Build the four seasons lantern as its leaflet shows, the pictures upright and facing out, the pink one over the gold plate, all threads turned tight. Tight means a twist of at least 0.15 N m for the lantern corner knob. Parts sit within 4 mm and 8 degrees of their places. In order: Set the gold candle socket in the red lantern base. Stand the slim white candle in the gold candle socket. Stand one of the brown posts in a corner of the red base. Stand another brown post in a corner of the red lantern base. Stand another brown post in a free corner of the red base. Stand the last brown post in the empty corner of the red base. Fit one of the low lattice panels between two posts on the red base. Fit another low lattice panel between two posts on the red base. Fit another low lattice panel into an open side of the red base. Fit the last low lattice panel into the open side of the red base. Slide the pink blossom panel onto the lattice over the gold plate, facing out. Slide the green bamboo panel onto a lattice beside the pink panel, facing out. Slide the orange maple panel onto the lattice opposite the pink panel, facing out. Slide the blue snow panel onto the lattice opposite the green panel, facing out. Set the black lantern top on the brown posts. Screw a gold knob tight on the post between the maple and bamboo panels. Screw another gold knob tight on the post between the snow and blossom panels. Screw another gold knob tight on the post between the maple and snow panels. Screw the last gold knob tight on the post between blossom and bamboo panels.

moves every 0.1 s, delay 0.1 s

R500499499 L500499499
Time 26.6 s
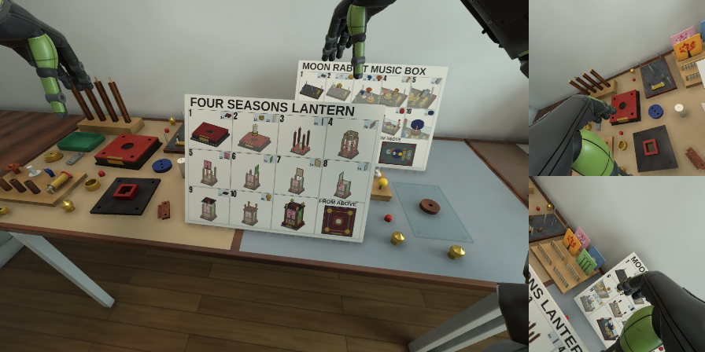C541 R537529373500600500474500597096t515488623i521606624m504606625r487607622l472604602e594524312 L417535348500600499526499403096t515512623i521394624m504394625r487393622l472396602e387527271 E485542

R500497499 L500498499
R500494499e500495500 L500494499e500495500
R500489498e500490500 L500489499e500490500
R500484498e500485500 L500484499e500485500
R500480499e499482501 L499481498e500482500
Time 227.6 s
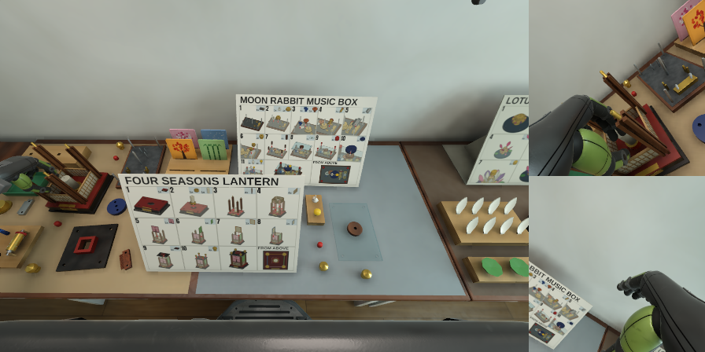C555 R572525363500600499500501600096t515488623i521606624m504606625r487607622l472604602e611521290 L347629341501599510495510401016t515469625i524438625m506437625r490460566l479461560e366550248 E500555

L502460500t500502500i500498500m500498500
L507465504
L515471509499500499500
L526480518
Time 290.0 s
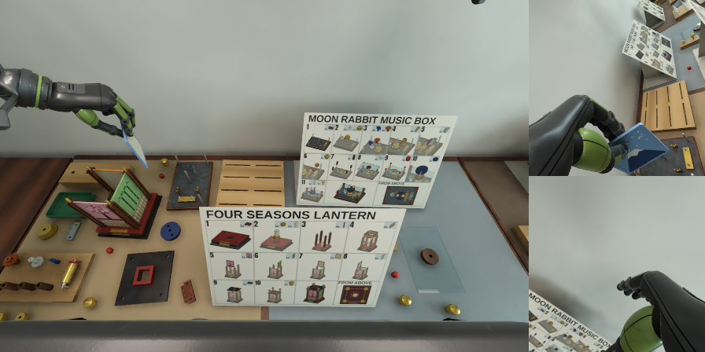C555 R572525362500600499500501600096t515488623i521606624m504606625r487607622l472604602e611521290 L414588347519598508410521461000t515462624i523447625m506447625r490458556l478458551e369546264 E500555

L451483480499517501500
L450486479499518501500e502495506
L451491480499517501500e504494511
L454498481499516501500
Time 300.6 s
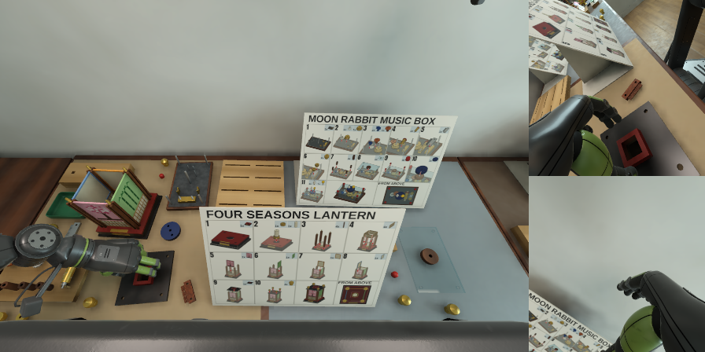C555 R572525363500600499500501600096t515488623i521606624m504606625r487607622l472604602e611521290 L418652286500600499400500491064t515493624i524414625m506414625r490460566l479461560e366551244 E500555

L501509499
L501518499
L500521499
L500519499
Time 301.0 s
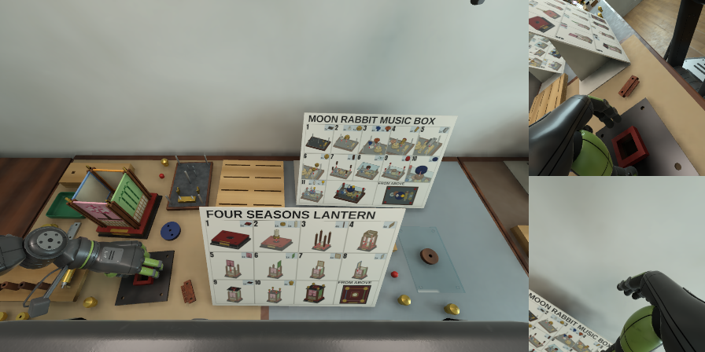C555 R572525363500600499500501600096t515488623i521606624m504606625r487607622l472604602e611521290 L418658286500600499400500491064t515493624i524414625m506414625r490460566l479461560e366554249 E500555

L500511498
L500503499
hold
L501499499t500493500i500506500m500505500
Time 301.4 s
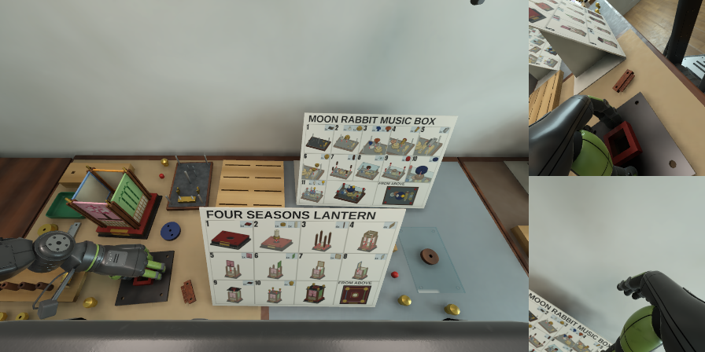C555 R572525363500600499500501600096t515488623i521606624m504606625r487607622l472604602e611521290 L418662286500600499400500491064t515493624i524414625m506414625r490460566l479461560e367555251 E500555

hold
Lt500494500i500505500m500505500
Lt500496500i500505500m500505500
Lt500496500i500505500m500505500
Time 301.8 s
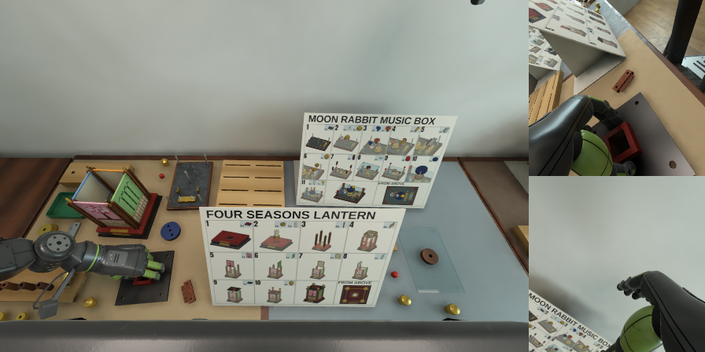C555 R572525363500600499500501600096t515488623i521606624m504606625r487607622l472604602e611521290 L418662286500600499400500491050t515485624i524421625m506420625r490460566l479461560e367555251 E500555

Lt500496500i500505500m500505500
Lt500496500i500505500m500505500
Lt500501500i500500501m500505500
Lt500499500i500501500m500501500
Lt500492499i500503499m500502499r500500499l500500499
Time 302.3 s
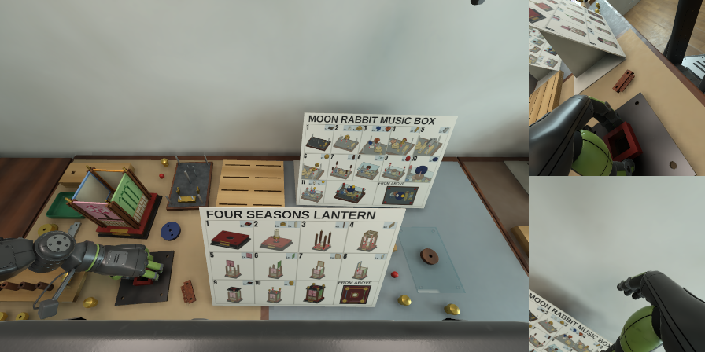C555 R572525363500600499500501600096t515488623i521606624m504606625r487607622l472604602e611521290 L418662286500600499400500491044t515484624i524425626m506425626r490460566l479461560e367555251 E500555

Lt501486498i499506499m500504498r500500497l501500497
Lt501485498i499506499m500506498
L501498499t501485498i499508499m500508498r500500497l501500497
L501493499r500500497
L500488499l500500498
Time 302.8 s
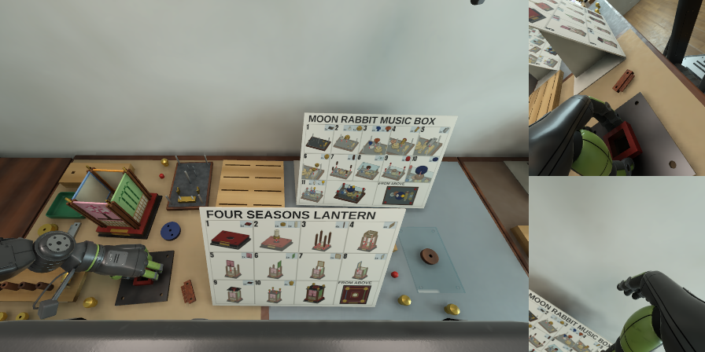C555 R572525363500600499500501600096t515488623i521606624m504606625r487607622l472604602e611521290 L418662286500600499400500491041t515482624i524425625m507425625r490460563l479461557e367555251 E500555

L500491499r500500497l500500498
L501496500
Lr500499497l500499498
hold
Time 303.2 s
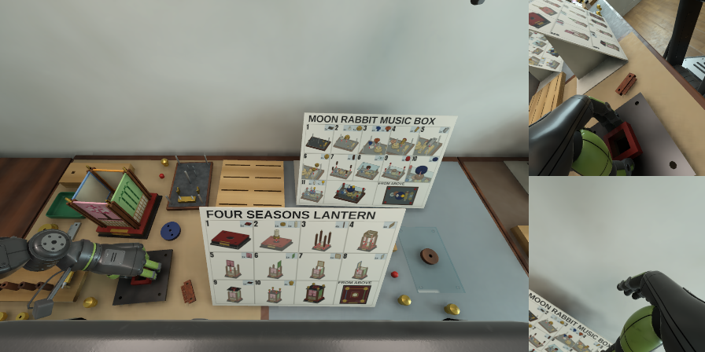C555 R572525363500600499500501600096t515488623i521606624m504606625r487607622l472604602e611521290 L418659286500600499400500491041t515482624i524426625m507426625r490460559l479461554e366554249 E500555

L500496499
L500483499500501500500r500499499l500499498
L501468499
L501455499500502500500
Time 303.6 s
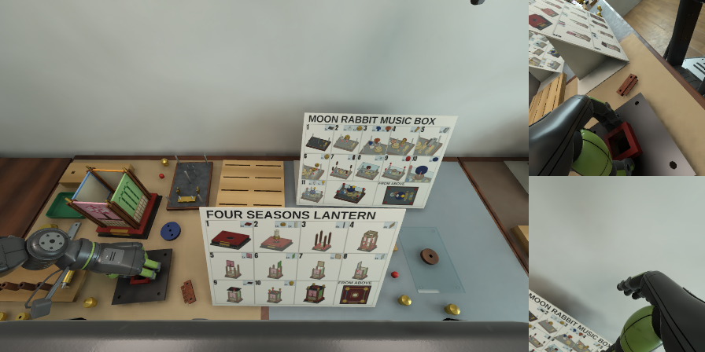C555 R572525363500600499500501600096t515488623i521606624m504606625r487607622l472604602e611521290 L418654286500600499400500492041t515482624i524426625m507426625r490459557l478459552e366551244 E500555

L501448499r500499499l500499500
L500445501499502500500e500490468
L499444502499502500500e502495472
L498445505500502500500e503498478
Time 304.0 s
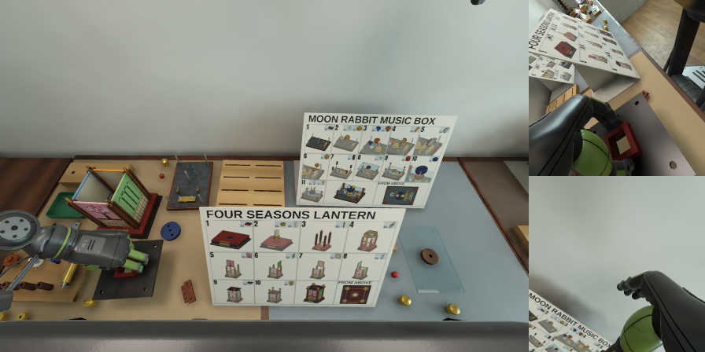C555 R572524363500600499500501600096t515488623i521606624m504606625r487607622l472604602e611521290 L418632287500600499400500495041t515482624i524426625m507426625r490458556l478458551e366546231 E500555

L496445508500502500500
L494448512499502500500
L491451518499502500500
L486459527500502500500
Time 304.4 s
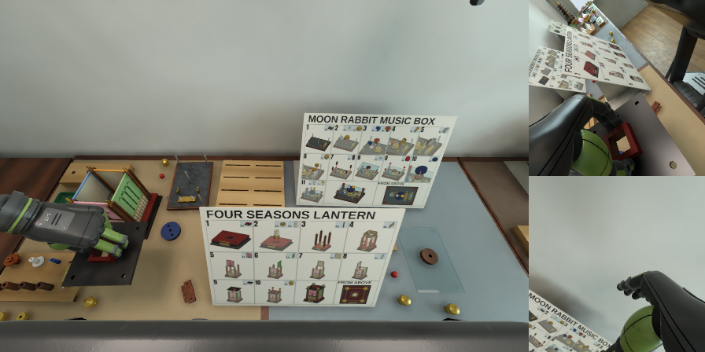C555 R572525363500600499500501600096t515488623i521606624m504606625r487607622l472604602e611521291 L416613290500600499400500498041t515482624i524426625m507426625r490458556l478458551e367546227 E500555

L481469536500502500500
L477485542500502500500
L475499545500503501500
L476509545
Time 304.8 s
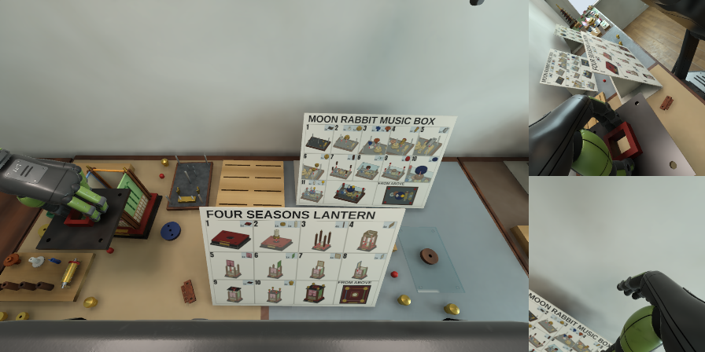C555 R572525363500600499500501600096t515488623i521606624m504606625r487607622l472604602e611521290 L407600307500600499400500501041t515482624i524426625m507426625r490458556l478458551e366547243 E500555

L477513543500502501500
L479513539
L482512533500502501500
L486510527
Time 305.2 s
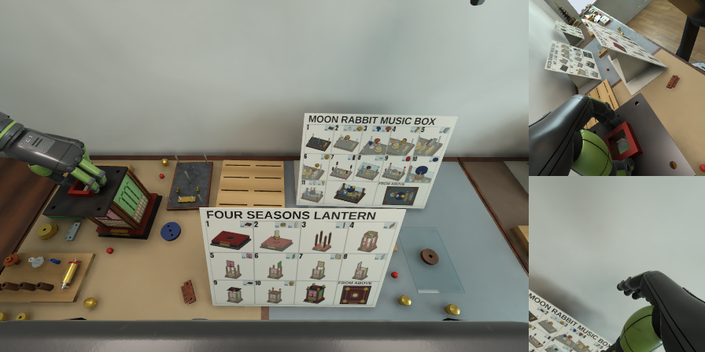C555 R572525363500600499500501600096t515488623i521606624m504606625r487607622l472604602e611521290 L397605325500600498400500504041t515482624i524426625m507426625r490458556l478458551e368549260 E500555

L489509520
L494505511
hold
L500498499
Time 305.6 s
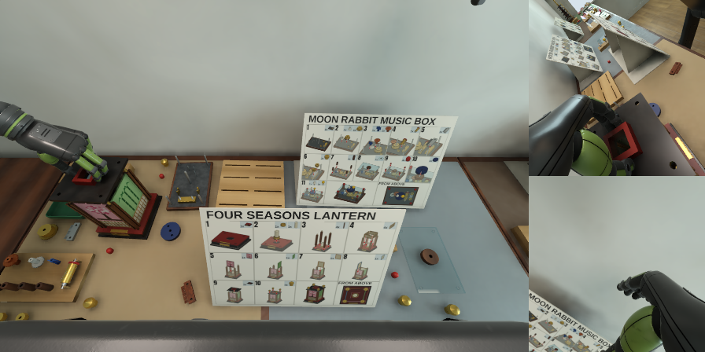C555 R572525362500600499500501600096t515488623i521606624m504606625r487607622l472604602e611521290 L393609332499600498400499505041t515482624i524426625m507426625r490458556l478458551e370550266 E500555

hold
L501499499
L501501499
L501504499
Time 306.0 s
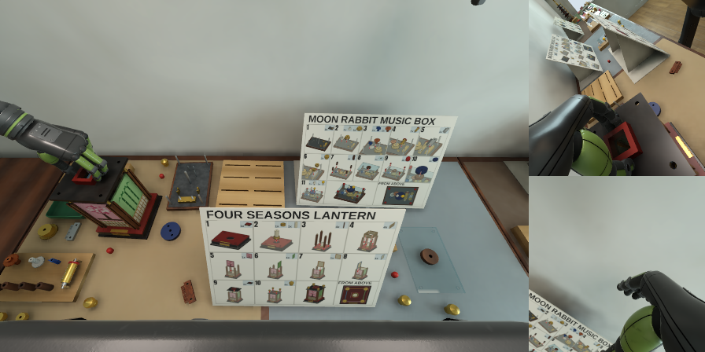C555 R572525362500600499500501600096t515488623i521606624m504606625r487607622l472604602e611521290 L392609333499600498400499505041t515482624i524426625m507426625r490458556l478458551e370550266 E500555

L500505499
L500505499
hold
hold
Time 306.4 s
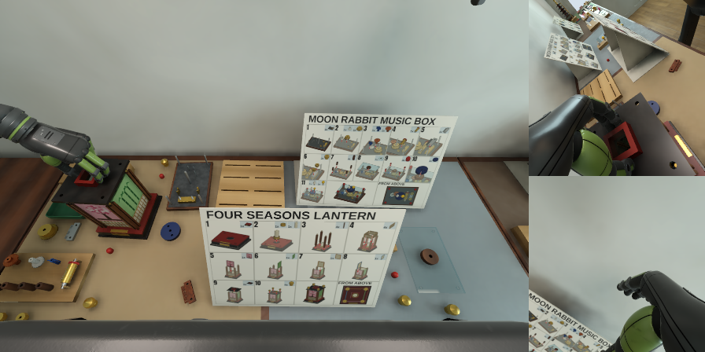C555 R572525362500600499500501600096t515488623i521606624m504606625r487607622l472604602e611521290 L392611333499600498400499505041t515482624i524426625m507426625r490458556l478458551e370551266 E500555

hold
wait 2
L502498498
hold
hold
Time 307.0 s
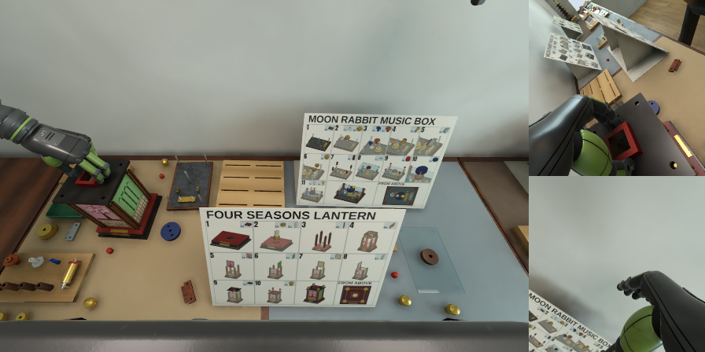C555 R572525362500600499500501600096t515488623i521606624m504606625r487607622l472604602e611521290 L392611332499600498400499505041t515482624i524426625m507426625r490458556l478458551e370551266 E500555

hold
L500500499
L500501499
L501503498
L501504498e500497503
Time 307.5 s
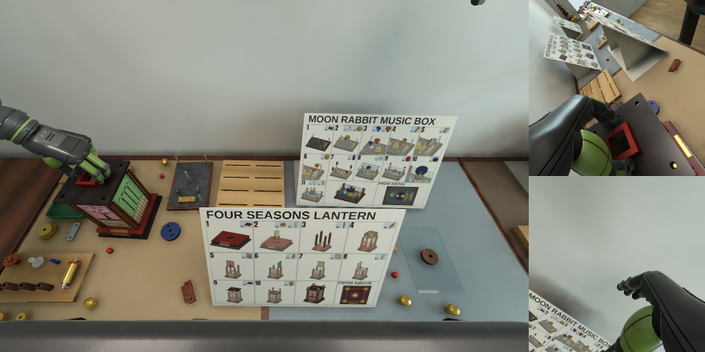C555 R572525362500600499500501600096t515488623i521606624m504606625r487607622l472604602e611521290 L392612332499600498400499505041t515482624i524426625m507426625r490458556l478458551e370551266 E500555

L501503499e501497502
hold
hold
hold
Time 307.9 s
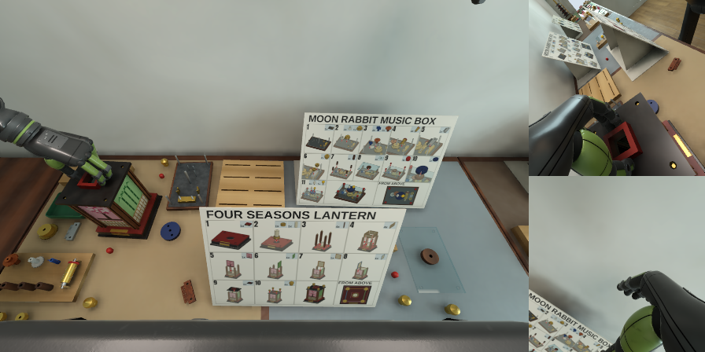C555 R572525362500600499500501600096t515488623i521606624m504606625r487607622l472604602e611521290 L392613332499600498400499505041t515482624i524426625m507426625r490458556l478458551e370550266 E500555

L501504499
L500509498
L500507498
L501502499
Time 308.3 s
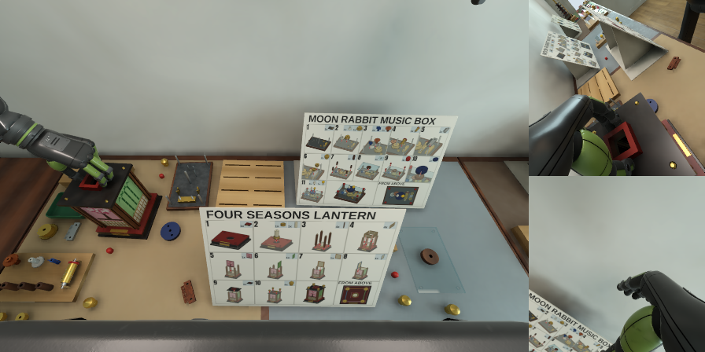C555 R572525362500600499500501600096t515488623i521606624m504606625r487607622l472604602e611521290 L392616332499600498400499505041t515482624i524426625m507426625r490458556l478458551e370551266 E500555

hold
L501499499
Lt501488498i500505499m499505499r500499500
Lt500496500i500502500m500502500
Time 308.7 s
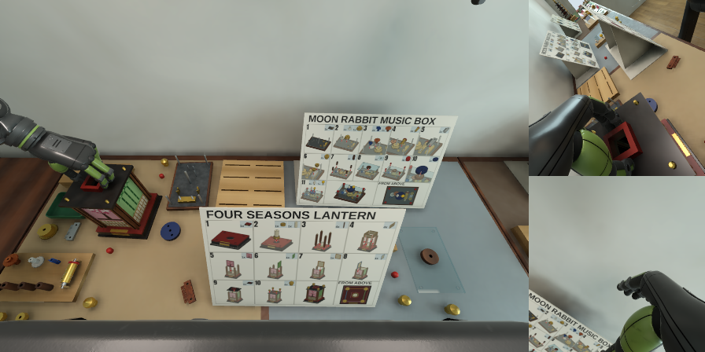C555 R572525363500600499500501600096t515488623i521606624m504606625r487607622l472604602e611521290 L392616332499600498400499505042t515482624i524426625m506426625r490457556l478458551e370551267 E500555

Lt500501500i500499500m500499500r500501500
Lt500503500i500497500m500497500r500501500
Lt500505500i500495500m500495500
Lt500509500i500491500m500490500r500502503l501502502
Lt500506500m500489500r500501506l500501503
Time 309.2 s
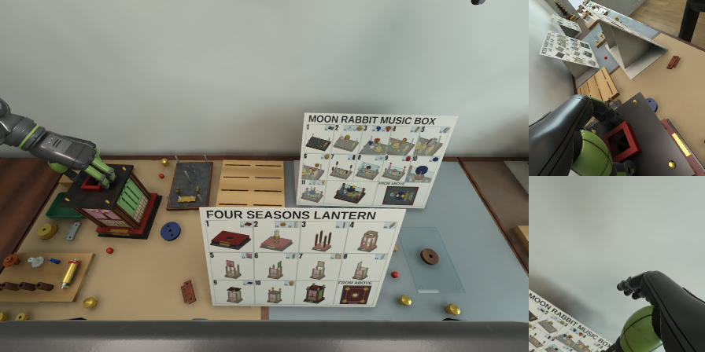C555 R572525363500600499500501600096t515488623i521606624m504606625r487607622l472604602e611521290 L392616332499600498400499505053t515488625i524420626m506420625r490459557l478459552e370551267 E500555

L501499499i500494500m500491500l501502505
Li500498500m500494500r500500503l500501503
Li500500499r500500502
Li500501500m500499500r500500502l500500502
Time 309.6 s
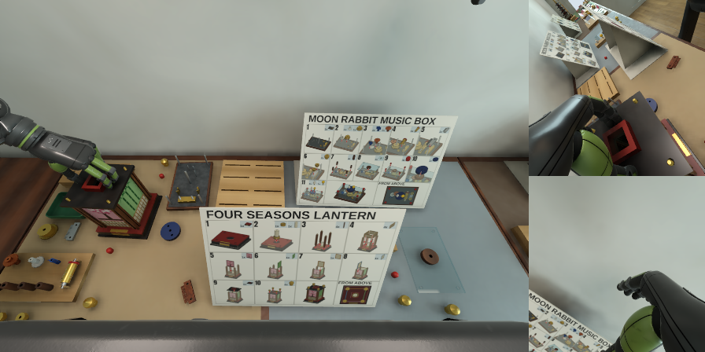C555 R572525363500600499500501600096t515488623i521606624m504606625r487607622l472604602e611521290 L392616332499600498400499505063t515492625i524415625m506412625r490459563l478461556e370551267 E500555

hold
Lt500499500m500501501r500500502
Ll500500502
Lm500502501r500500502
hold
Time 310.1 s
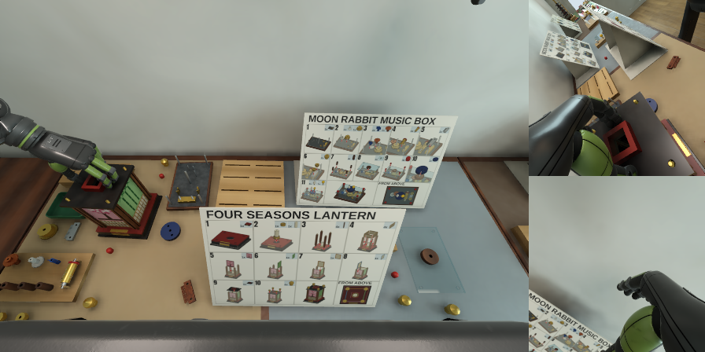C555 R572525363500600499500501600096t515488623i521606624m504606625r487607622l472604602e611521290 L392616332499600498400499505061t515491625i524416626m506413625r490459566l478461559e370551267 E500555

Lm500501500l501500501
Lm500501500
hold
L501493499
L501483499
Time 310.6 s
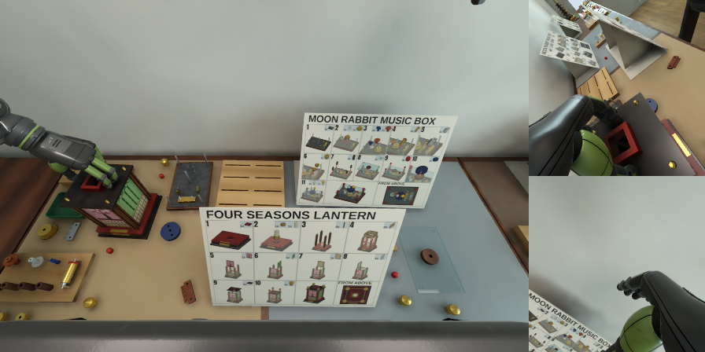C555 R572525363500600499500501600096t515488623i521606624m504606625r487607622l472604602e611521290 L392616332499600498400499505060t515491625i524416626m506415625r490459566l479461560e370551266 E500555

L500476499
L500475499
L501481499500490500500
L501490499500474500500
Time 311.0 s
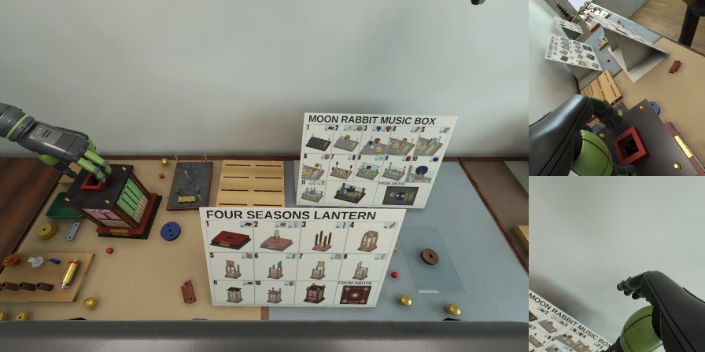C555 R572525362500600499500501600096t515488623i521606624m504606625r487607622l472604602e611521290 L392607332499600498400499503060t515491625i524416626m506415625r490459566l479461560e369549264 E500555

L500496498500463500500
L500497498501459499500
L501497499501459499500
L501497499501459499500
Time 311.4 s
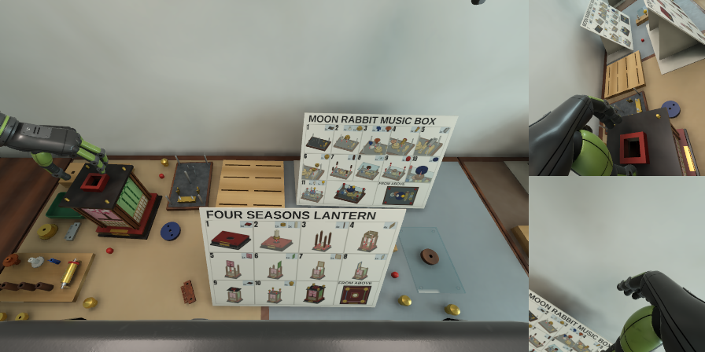C555 R572525362500600499500501600096t515488623i521606624m504606625r487607622l472604602e611521290 L392606332500600498412499452060t515491625i524416626m506415625r490459566l479461560e366548249 E500555

L501498499500458500500
L501498499500459500500i500501500m500501500
L503497505501465499500t500496500i500505500m500505500
L506497514500474498500
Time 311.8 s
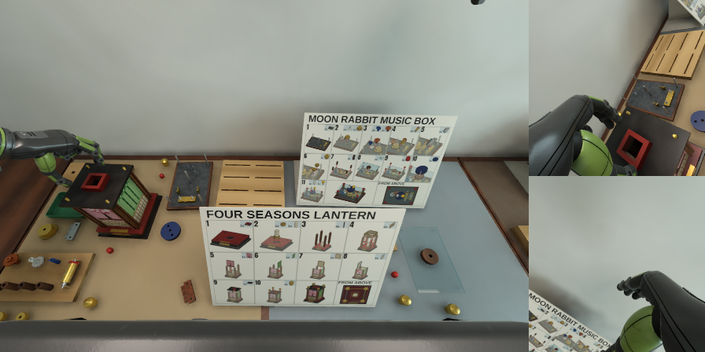C555 R572525363500600499500501600096t515488623i521606624m504606625r487607622l472604602e611521290 L392606332500600498449499414060t515491625i524416626m506415626r490459566l479461560e366547241 E500555

L507499520500480498500t500496500i500505500m500505500
L506501522500482498500t500496500i500503500m500504500
L506501522500482498500t500498500m500502500
L507501520500482499500t500493499i500504499m500504499r500500498l500500498
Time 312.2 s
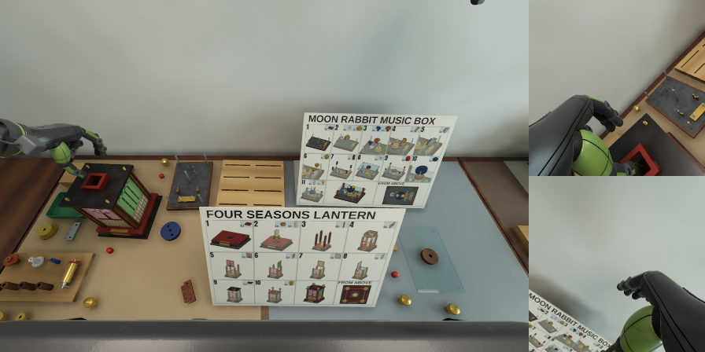C555 R572525363500600499500501600096t515488623i521606624m504606625r487607622l472604602e611521290 L394606340503600499481500402049t515486625i524422626m506422626r490459566l479461560e366548246 E500555

L507501520500482499500t500498500i500502500m500502500r500500499l500500499
L507502520500482498500i500499500m500499500e504501525
L507502521501482498500t500502500m500498500r500500501l500500501e504500527
L507502521501482499500i500499500
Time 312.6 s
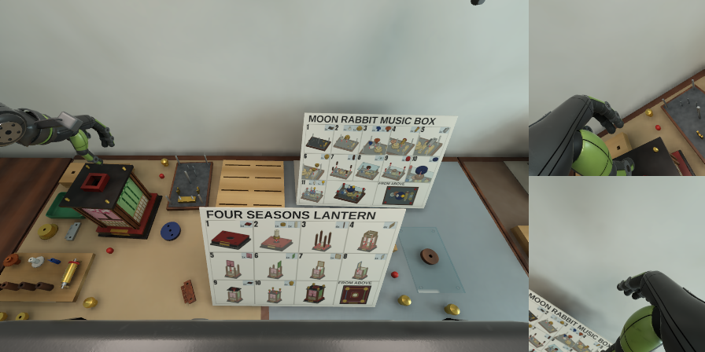C555 R572525363500600499500501600096t515488623i521606624m504606625r487607622l472604602e611522290 L397608351506600500510499401045t515483624i524423625m506423625r491459565l479461559e368549258 E500555

L507502520501482499500
L507502520501482498500
L506504520501482498500
L507505520501482498500
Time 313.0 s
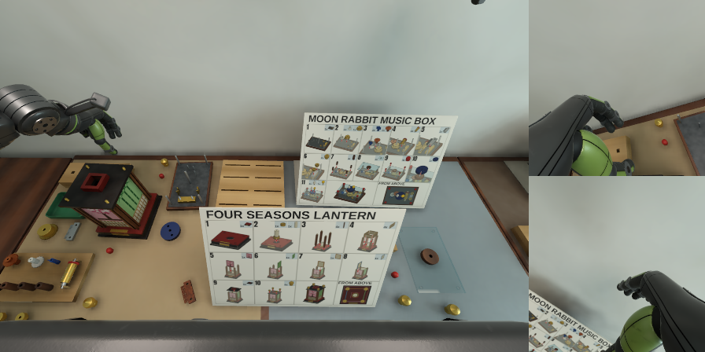C555 R572525362500600499500501600096t515488623i521606624m504606625r487607622l472604602e611521290 L400609360508600503536500407046t515484624i524423625m506423625r491459566l479461560e371550269 E500555

L507506521501482499500
L507509521501482499500
L507512520501483499500
L507516520501482499500
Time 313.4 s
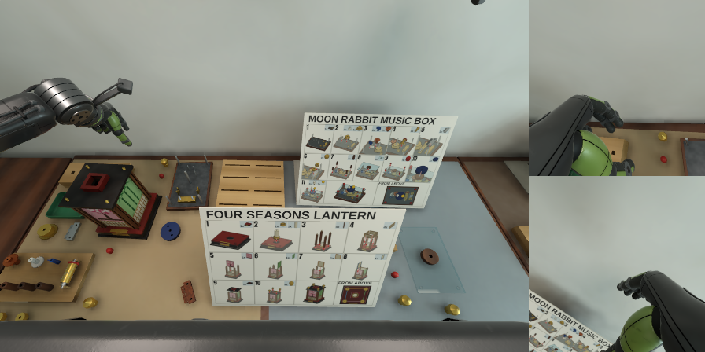C555 R572525362500600499500501600096t515488623i521606624m504606625r487607622l472604602e611521290 L402612368508599506557500418046t515484624i524423625m506422625r491459566l479461560e375552278 E500555

L506522520501482499500
L506528520502482499500e525512531
L506536518502484499500
L506544516502486500500
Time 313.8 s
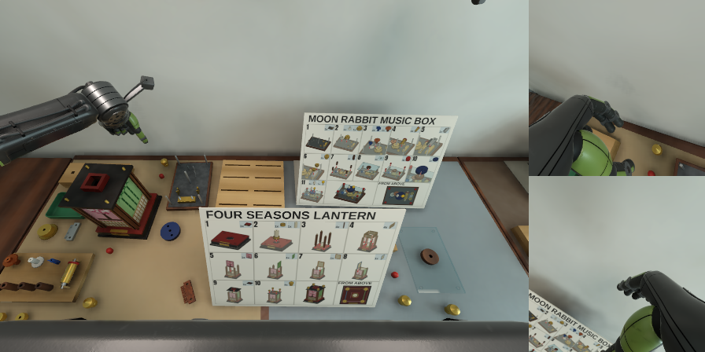C555 R572525362500600499500501600096t515488623i521606624m504606625r487607622l472604602e611521290 L405623379508599511578500438046t515484624i524423625m506422625r491459566l479461560e387559293 E500555

L504547511501489500500
L503543507501493500500
L501536503501497500500
L500530500500499500500
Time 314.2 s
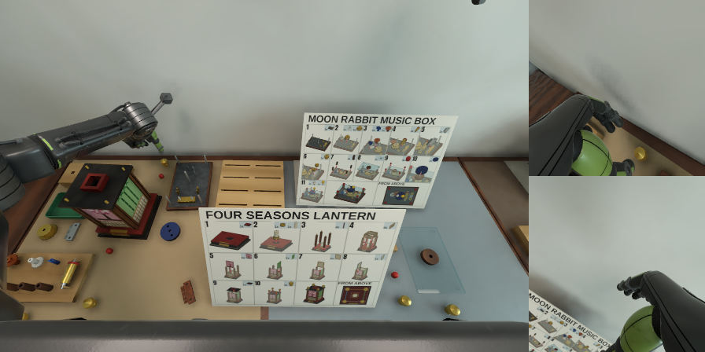C555 R572525362500600499500501600096t515488623i521606624m504606625r487607622l472604602e611521289 L406640383507599513586501449046t515484624i524423625m506422625r491459566l479461560e395567298 E500555

L500519499500499500500e511508506
L500507499
hold
hold
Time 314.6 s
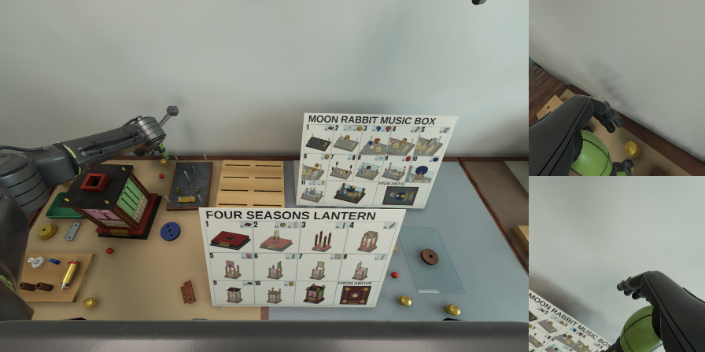C555 R572525362500600499500501600096t515488623i521606624m504606625r487607622l472604602e611521289 L406650384506599513587501450046t515484624i524423625m506422625r491459566l479461560e398571300 E500555

hold
hold
L499499499
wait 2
L500501499
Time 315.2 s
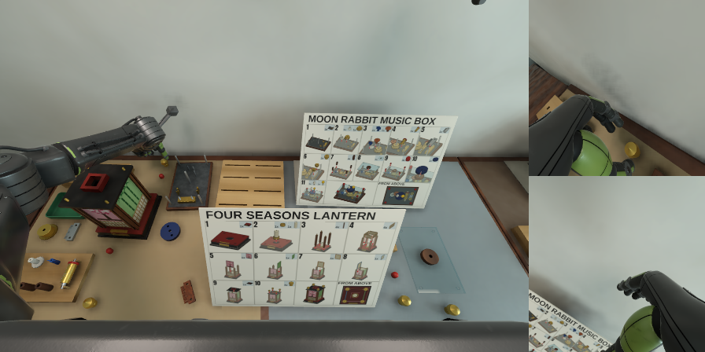C555 R572525362500600499500501600096t515488623i521606624m504606625r487607622l472604602e611521289 L406650384506599513587501450046t515484624i524423625m506422625r491459566l479461560e398571300 E500555

L499511500
L499521501499500500500
L500526500
L501525499
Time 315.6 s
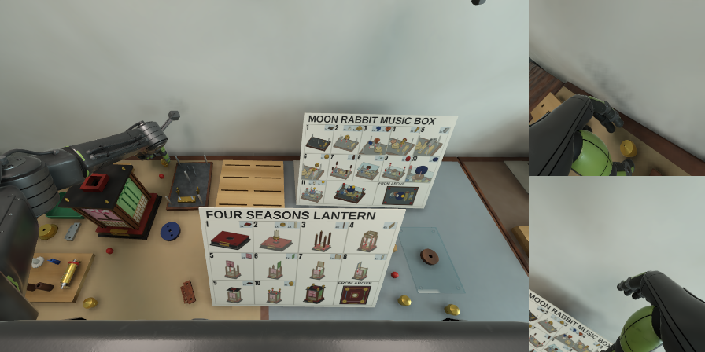C555 R572525362500600499500501600096t515488623i521606624m504606625r487607622l472604602e611521289 L406658384506599512587500450046t515484624i524423625m506422625r491459566l479461560e402576301 E500555

L500515499
hold
hold
Lt500495500i500505500m500505500
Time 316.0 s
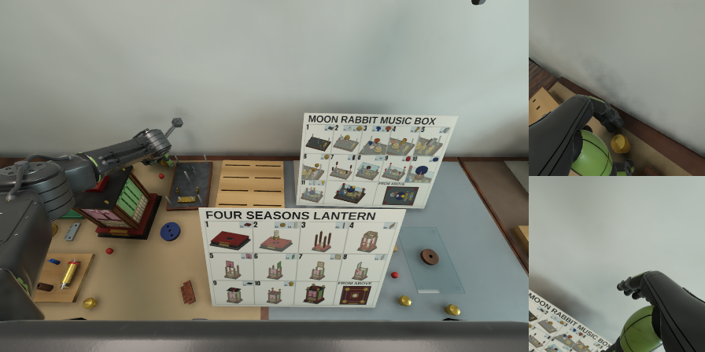C555 R572525362500600499500501600096t515488623i521606624m504606625r487607622l472604602e611521289 L406662384506599512587500450046t515484624i524423625m506422625r491459566l479461560e404578301 E500555

hold
Lt500495500i500505500m500505500
Lt500496500i500505500m500505500
Lt500496500i500505500m500505500
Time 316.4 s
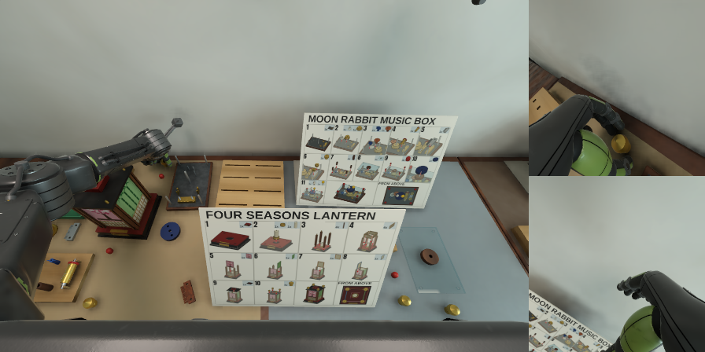C555 R572525362500600499500501600096t515488623i521606624m504606625r487607622l472604602e611521289 L406662384506599512587500450036t515479624i524428625m506428625r491459566l479461560e404578301 E500555

Li500505500m500505500
Lt500496500i500505500m500505500
Lt500496500i500505500m500505500
Lt500496500i500505500m500505500
